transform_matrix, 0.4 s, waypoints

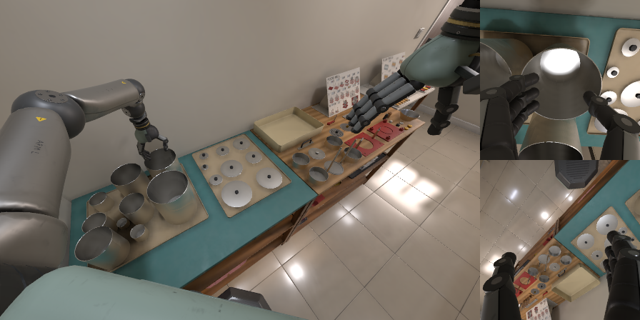R 471 -237 598, 0 0 -100, 0 100 0, 126, tips 0 -75 145, 23 74 147, 0 74 147, -23 74 147. L 629 514 227, 0 -1 -100, 66 -75 1, 64, tips 0 44 145, 23 -38 147, 0 -38 147, -23 -38 147. Base. Camera 133 16 803, 66 12 -74, 18 -98 0
right matrix: -1.000 0.000 -0.002 0.471 0.000 1.000 -0.002 -0.237 0.002 -0.002 -1.000 0.598; gripper: 0.126; thumb: 0.000 -0.075 0.145; index: 0.023 0.074 0.147; middle: 0.000 0.074 0.147; ring: -0.023 0.074 0.147
left matrix: 0.747 0.665 -0.003 0.629 0.665 -0.747 -0.010 0.514 -0.009 0.006 -1.000 0.227; gripper: 0.064; thumb: 0.000 0.044 0.145; index: 0.023 -0.038 0.147; middle: 0.000 -0.038 0.147; ring: -0.023 -0.038 0.147
base: 0.000 0.000 0.000

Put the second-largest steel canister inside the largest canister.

right matrix: -1.000 0.001 -0.002 0.471 0.001 1.000 -0.001 -0.238 0.002 -0.001 -1.000 0.598
left matrix: 0.747 0.665 -0.003 0.622 0.665 -0.747 -0.009 0.504 -0.009 0.005 -1.000 0.194; gripper: 0.061; thumb: 0.000 0.041 0.145; index: 0.023 -0.039 0.147; middle: 0.000 -0.039 0.147; ring: -0.023 -0.039 0.147
